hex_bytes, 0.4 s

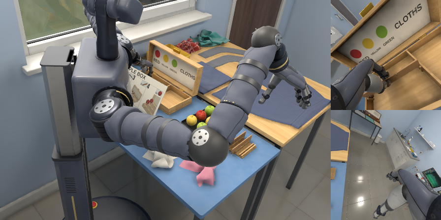R 380 525 777, 0 100 0, 100 0 9, 96, tips 15 -12 123, 21 106 124, 4 106 125, -13 107 122, -28 104 102. L -36 992 1630, 8 100 4, -73 9 -68, 0, tips 15 -41 124, 23 -54 126, 6 -54 125, -10 -42 56, -22 -42 51. Base. Camera 1061, 4 60 80, 100 -7 0

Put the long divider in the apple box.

8008008008008008000008008008008008008008008008008008008008008008007FE801822800800800FFF800800800800800800800800800800800800800800800800800800
